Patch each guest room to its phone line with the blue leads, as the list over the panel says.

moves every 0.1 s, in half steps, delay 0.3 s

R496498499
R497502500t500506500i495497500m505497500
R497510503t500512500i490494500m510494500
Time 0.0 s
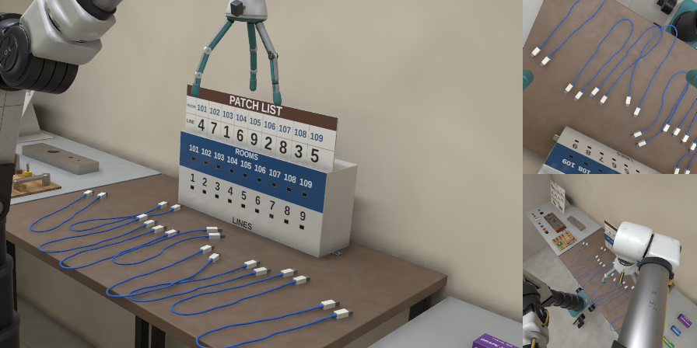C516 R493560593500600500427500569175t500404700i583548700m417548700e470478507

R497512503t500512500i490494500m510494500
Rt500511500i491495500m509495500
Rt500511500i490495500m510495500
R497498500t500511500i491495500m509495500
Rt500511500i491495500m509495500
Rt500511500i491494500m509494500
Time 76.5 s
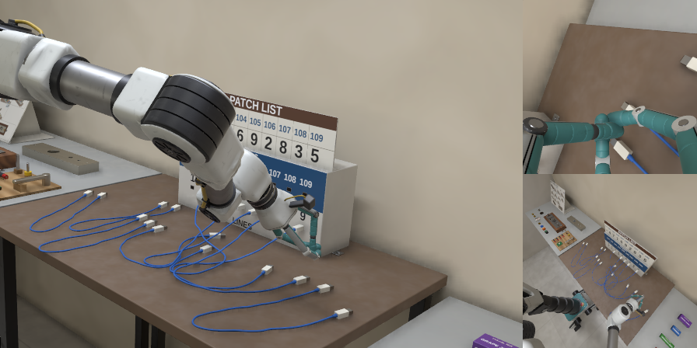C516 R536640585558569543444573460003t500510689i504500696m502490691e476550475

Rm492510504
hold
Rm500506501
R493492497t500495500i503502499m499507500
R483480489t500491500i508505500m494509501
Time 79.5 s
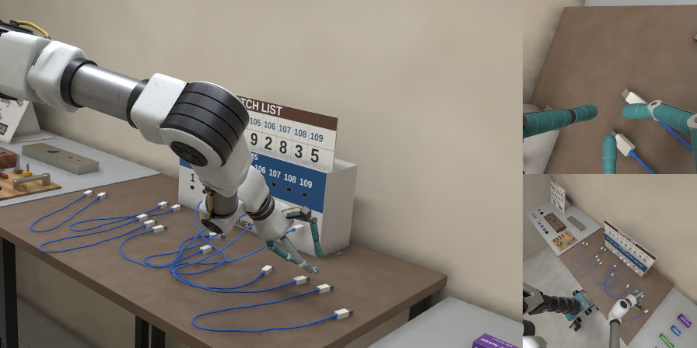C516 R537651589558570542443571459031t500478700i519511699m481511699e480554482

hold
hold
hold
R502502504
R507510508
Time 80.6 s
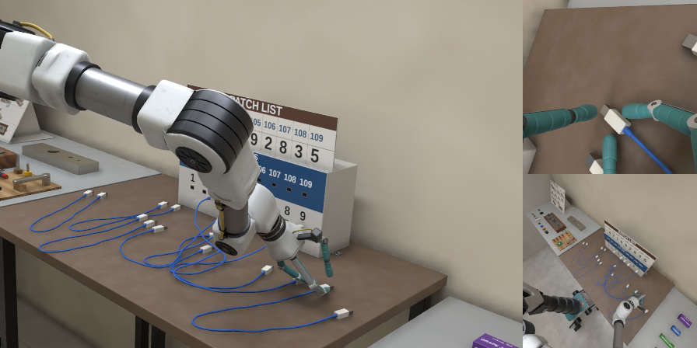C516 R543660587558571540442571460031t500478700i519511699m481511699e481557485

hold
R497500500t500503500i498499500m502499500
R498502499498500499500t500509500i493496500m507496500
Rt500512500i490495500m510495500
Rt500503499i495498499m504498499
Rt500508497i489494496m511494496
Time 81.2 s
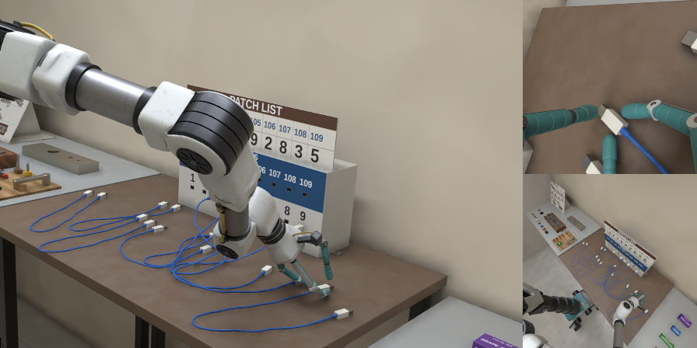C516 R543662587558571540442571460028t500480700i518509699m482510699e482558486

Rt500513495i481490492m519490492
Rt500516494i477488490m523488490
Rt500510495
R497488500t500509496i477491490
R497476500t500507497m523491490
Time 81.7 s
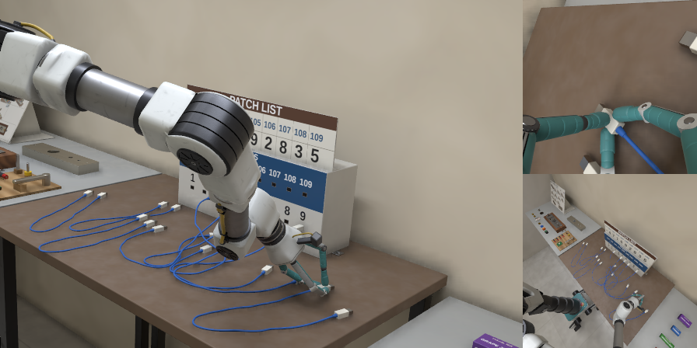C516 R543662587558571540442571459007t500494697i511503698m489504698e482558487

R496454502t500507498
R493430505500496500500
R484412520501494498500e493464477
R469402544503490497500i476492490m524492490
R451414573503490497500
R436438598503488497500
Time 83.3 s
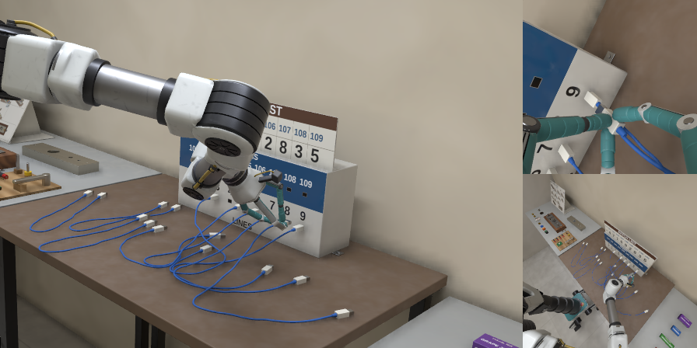C516 R519640627554567552452575454006t500496696i511504698m489504698e489556507

R508522522501494498500t500505498m526493489
R505512509i474494489
hold
Rm526494489
Rt500505499
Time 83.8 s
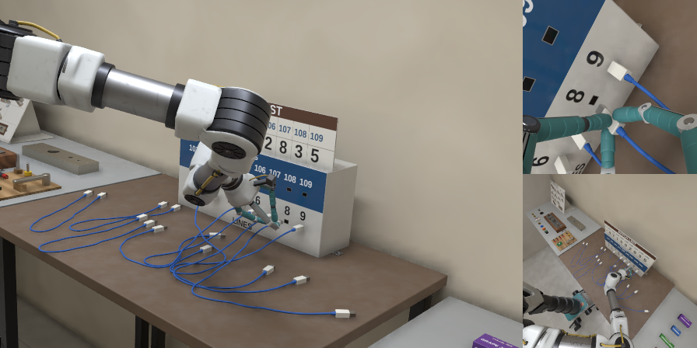C516 R517647642552565555456576452006t500496696i511504698m489504698e490561520

Rt500504499
Ri475494490m525494490
hold
Ri474494489m526494489
R502496504501502498500
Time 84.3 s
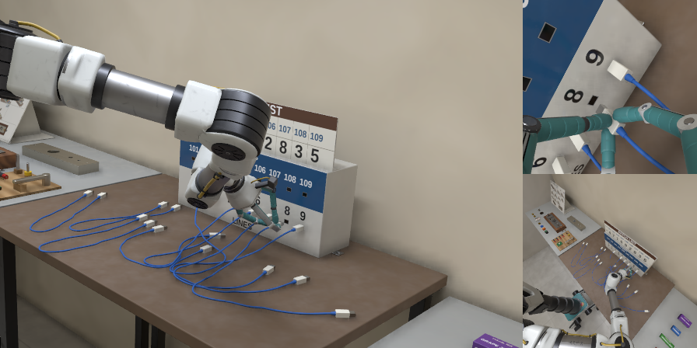C516 R517648643551565556456576452006t500496696i511504698m489504698e490561521

R507496511504504495500
R509496515i474495489
R509496515t500503499
R510496513503502497500
R510496513
R511496514m526495489
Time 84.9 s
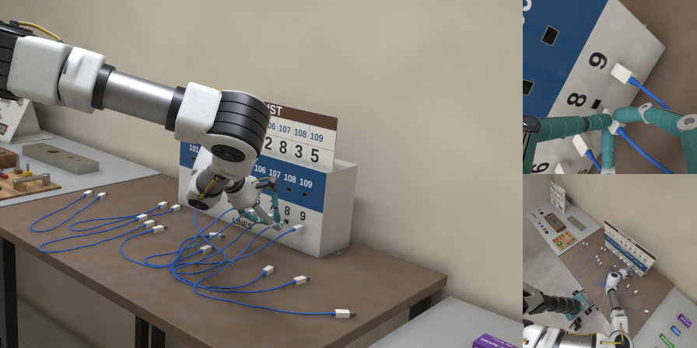C516 R519648644553563556457577454006t500496696i511504698m489504698e490562522

R511494514
R508494512
R508494509t500501500
hold
hold
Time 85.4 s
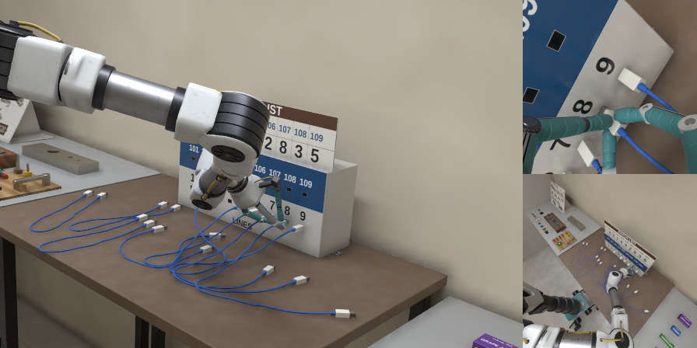C516 R521647647554562557457578455006t500497696i511505698m489506698e490563524

Ri473494489
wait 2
R505496507t500508497i462487481m538486481
R507496511t500511496i459485478m541484478
R510496513i458485477
R513494516501500498500i459485478
R515494517t500508497i461486480m539486480
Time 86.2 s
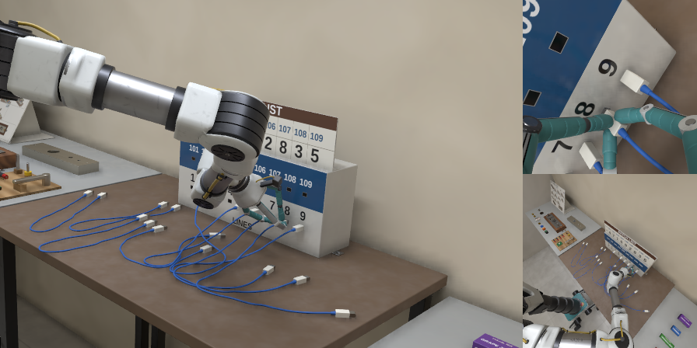C516 R521647647554563557457578454005t500498695i511506698m489506698e490563525

R517494517
Rt500507497i460486479
R508494509t500506498m540485480
R500498503
R494500495500500500500t500505498
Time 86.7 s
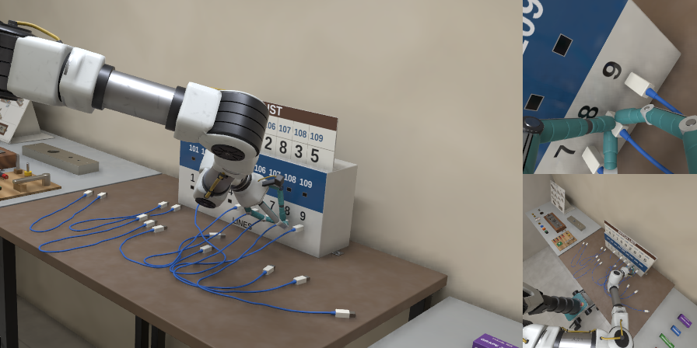C516 R523647648554563557457578454005t500500695i510507698m489507698e490563526

R492500494t500505498m540485479
hold
Ri458486477m542485477
Ri457486477m543485477
Rt500507498m542486478
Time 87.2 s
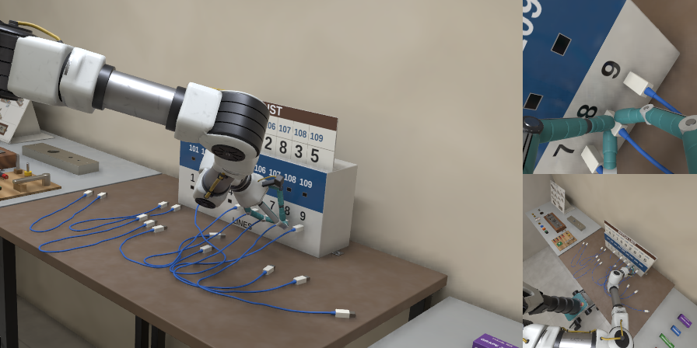C516 R522648648553563557457578454005t500499695i510506698m489506698e490563525

Ri459487478m541487479
R491492495t500504499i478493491m522493491
R484480487t500500499i500501500m501500500
R469466475t500500499i501501500m499501500
R446454461499498502500t500499500i501501500m499501500
R423462455497496503500t500497501i500501500m499502500
R402488459495494503500t500488502i506504500m494504500e500488469
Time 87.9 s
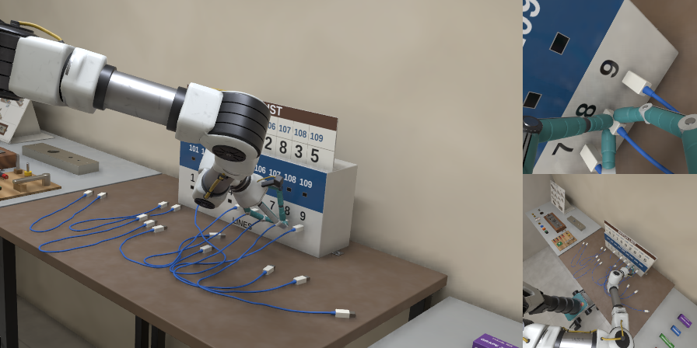C516 R522647648553563557457578454006t500497696i511505698m488505698e490563525

R384516462493492505500t500485503i506504501m494504501
R374530465493492505500t500487503i505504501
R371538465493492505500t500493502m498502501
R371540465493492505500
R382542468495492503500t500498500
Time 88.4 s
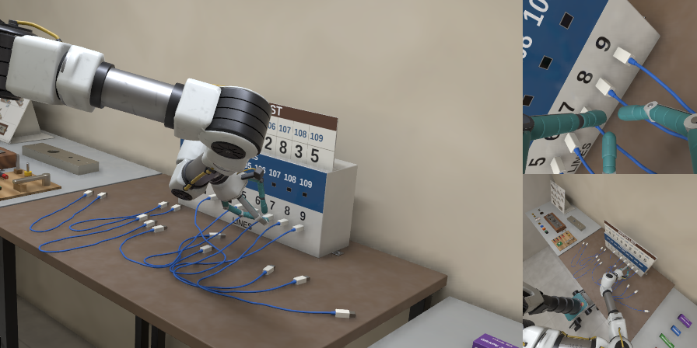C516 R507643639551565557457576451022t500486697i517509699m483509698e490560518

R399542472496492505500t500499500
R422540478496494505500
R445534486e497516507
R466526491496496502500e498508506
hold
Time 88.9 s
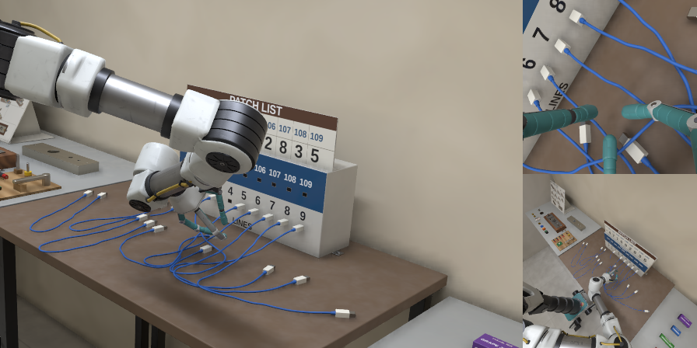C516 R482652633545569557457573446030t500478699i518511699m481511699e489567519

R493504499
hold
hold
hold
hold
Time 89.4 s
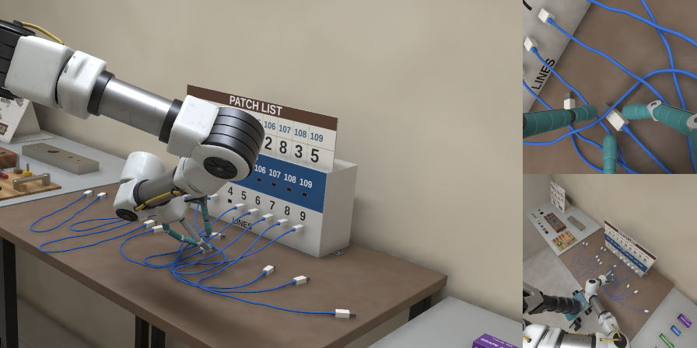C516 R475657630543571556458571443030t500478699i518511699m481511699e488569520

R492488494500502500500
R486478486
R476466478500504500500
R473460473500504500500
R475462474500504500500
R479468478500504500500
hold
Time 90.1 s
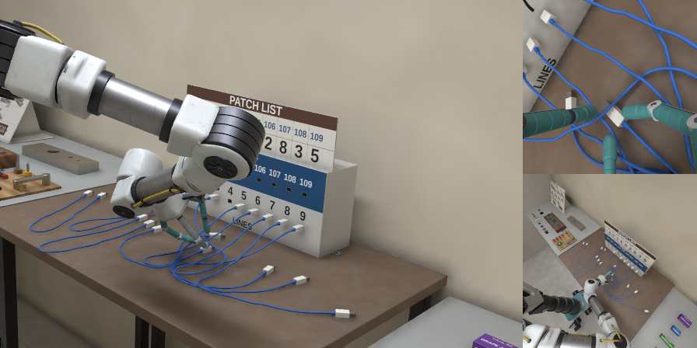C516 R473655629543571556457571444030t500478699i518511699m481511699e488569519

hold
R496496499
hold
hold
hold
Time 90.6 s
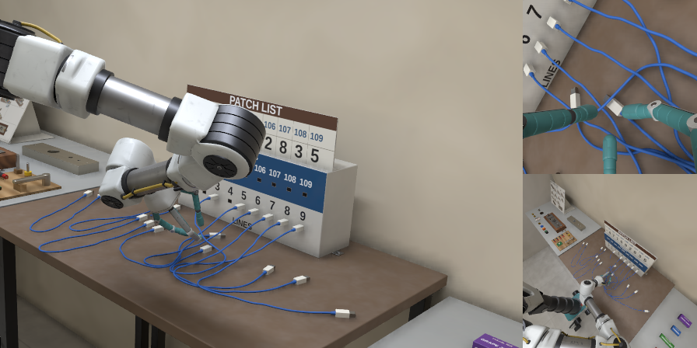C516 R470649625544571555455570445030t500478699i518511699m481511699e488568517

R503502505t500502500i498499500m502499500
R511508509t500508500i493496500m507496500
R520514514t500511500i490494500m510494500
R525520517501502498500t500502499i497498499m503498499
R525528520t500511496i485491494m515492494
R521536522t500504500i497499500m503498500
R514538527t500507498i491495497m509495497
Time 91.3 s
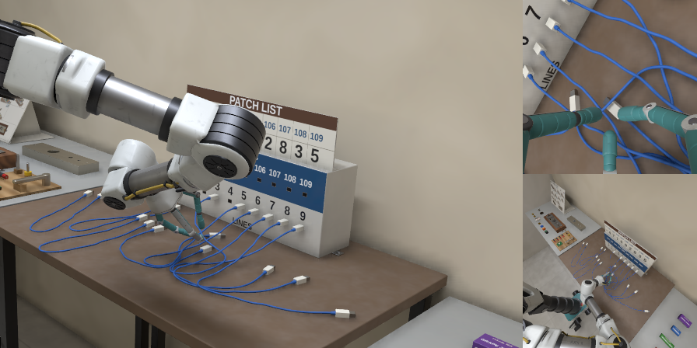C516 R471651626544571555455570445016t500486699i512507700m488507699e488568518

R507538529t500508498i488494496m511494496
R500526526t500498501i501500501m499501501
R496512517t500499501i499500500m501500500
R495498509t500497502i503502502m497502502
R495492503t500503500i495498499m504498499
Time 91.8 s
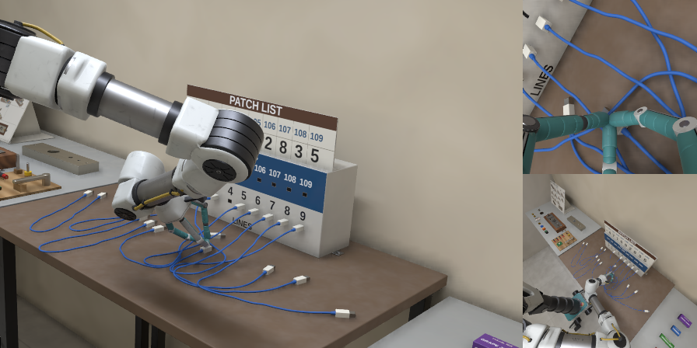C516 R476658631545570555455571446000t500493697i504502697m495502697e488571521

Rt500511496i485492494m515492494
Rt500500501i502501501m498501501
Rt500498501m497502501
Ri503502501
Rt500499500
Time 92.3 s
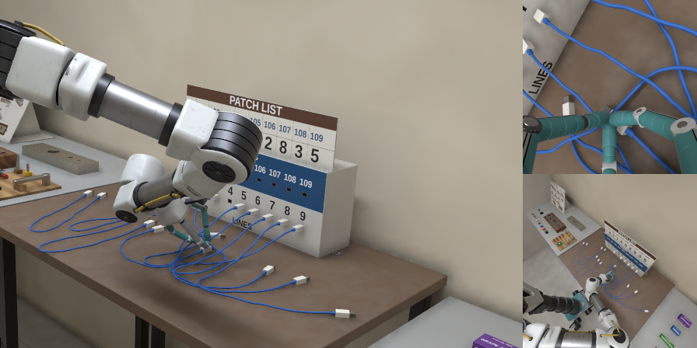C516 R476659633545570555455571446000t500493698i504502698m495502698e487572524

hold
Rt500495500i505503500m496503500
R499496502t500491500i508505500m492505500
R500496500499500502500t500492500
hold
R497502500e503492500
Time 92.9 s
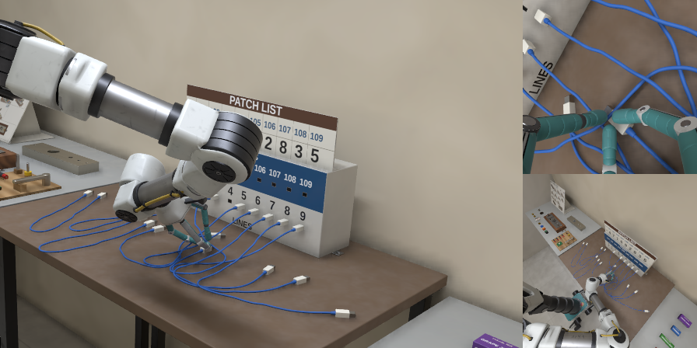C516 R476659633545570555455571446010t500488700i510506700m490505699e487572524

R497508500
R497514500
R497514500
R497512500
hold
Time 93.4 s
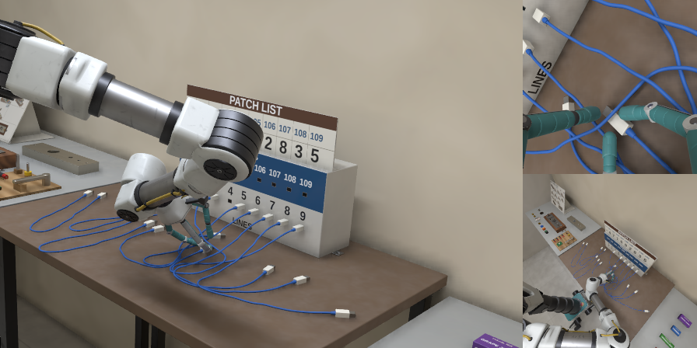C516 R476660633544571555455570445023t500482700i515509700m484509699e488571524

hold
R497500500
Rm500501501
hold
Ri501501500
Rm499502500
Ri496498500m504498500
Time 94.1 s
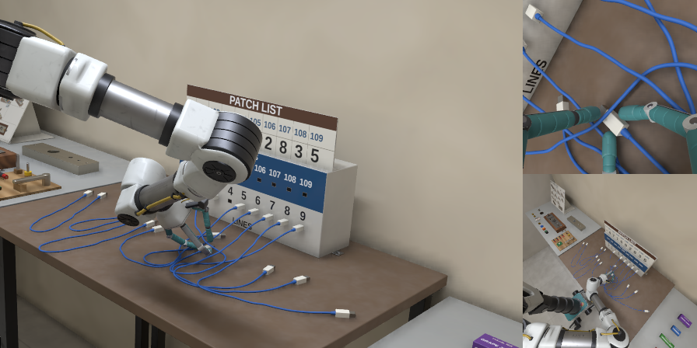C516 R476662633544571555455570445023t500482700i516508699m485508700e487572525

Ri492496500
Ri491496500
Ri494498500m503500500
Rm505500499
Ri497500498m508500498
Ri497501497m510500497
Ri499503497m512500496
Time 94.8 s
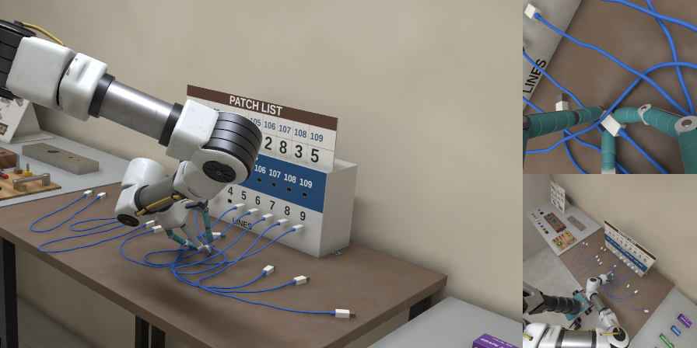C516 R476662633544571555455570445018t500482700i511506701m486506700e487572525

Ri498503497m512500496
hold
hold
hold
R493496492
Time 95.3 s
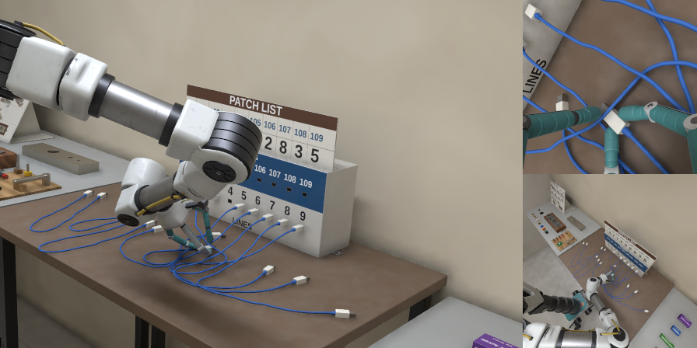C516 R476662633544571555455570445019t500482700i516509699m492508698e487572525

R487496484
R476494470
R465494461
R465492461
R471494469
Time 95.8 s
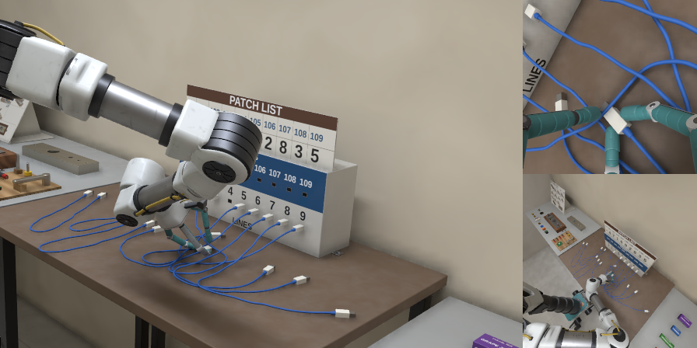C516 R475662632544571555455570445019t500482700i516510698m492507698e487572524

R482496481
hold
hold
hold
hold
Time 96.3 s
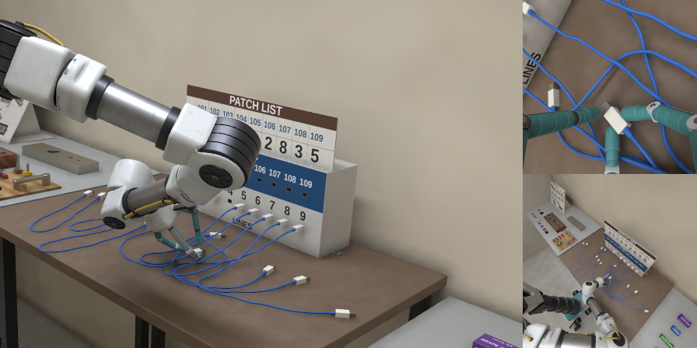C516 R470661626544571555455570445019t500482700i516510698m492508698e487574520

R497498500t500505500i502501501m496499501
R497500500
Rt500505500i502500501
R497500500t500501500i499499500m500499500
Rt500507497i490494497m509495497
Rt500502500i498499500m501500500
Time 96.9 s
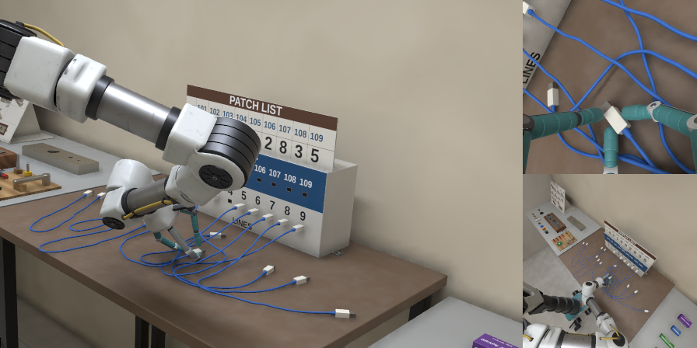C516 R470661625544571555455570445019t500486700i518511699m490506699e487574520

Ri499499500m501500500
R497498500t500507498i487493496m512495496
Rt500519492i475486489m525487489
Rt500523489i468483485m531484484
Rt500518492
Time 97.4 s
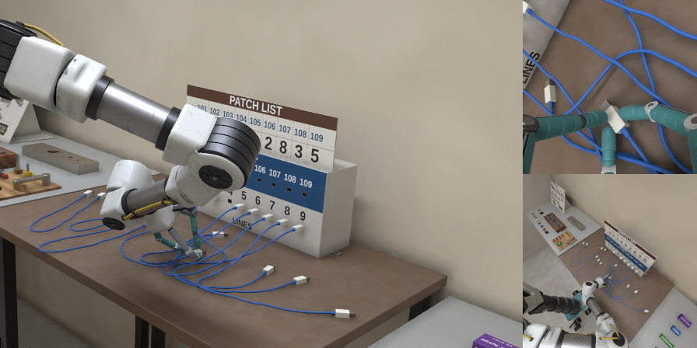C516 R470661625544571555455570445014t500490699i516509699m490505699e487574520

Rt500513494i472486487
Rt500503500i481492492m521494490
Rt500480510i504505505m487513508
Rt500481509i505505504
Rt500480509
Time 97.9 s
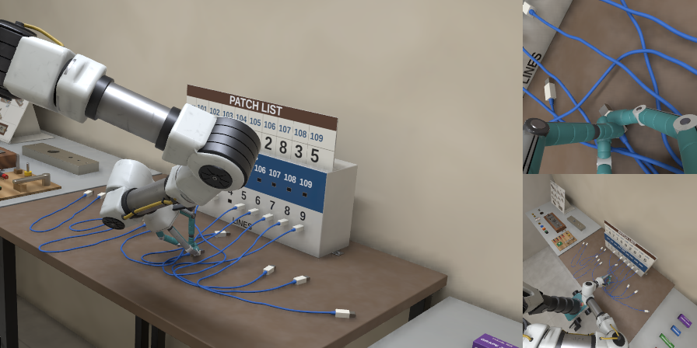C516 R470661626545571555455571445005t500512689i504500695m504490692e487574520

Rt500485506m496508502
Rm500506501
Rm500507501
Rt500497500i501501500m498510501
R497500500498502499500t500492500i506504500m493514501
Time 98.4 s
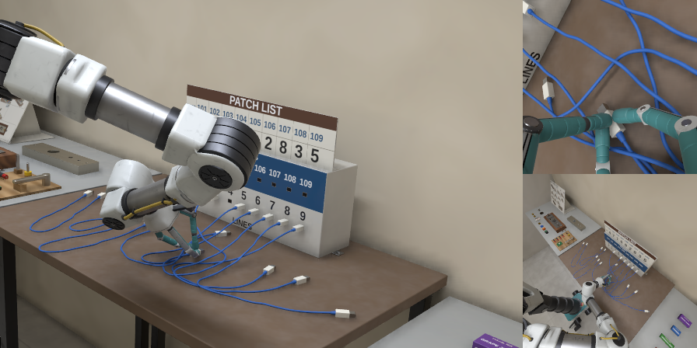C516 R470661626544571555455570445005t500494698i509505699m490497699e487574520

R498502499498504499500t500489500i508505500m489518501
R498502499498510499500m488519502
R497504497500514500500m489520503
R497506497500518500500m489520504
R494506498500516500500m490521505
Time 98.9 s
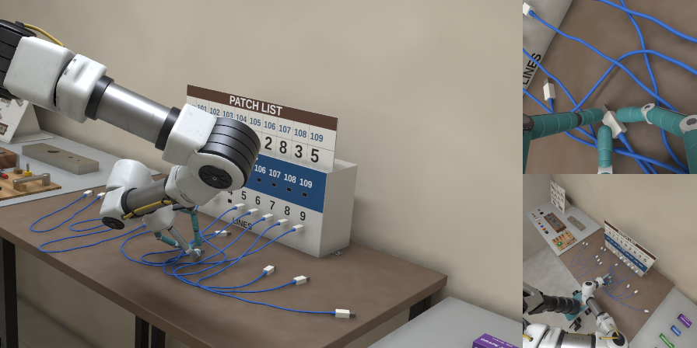C516 R470661626545571554455571446017t500483699i514508699m488501697e487574521

R494508498497512500500m490522505
Rm491523506
Rm490524506
Rm490525506
Rm491526506
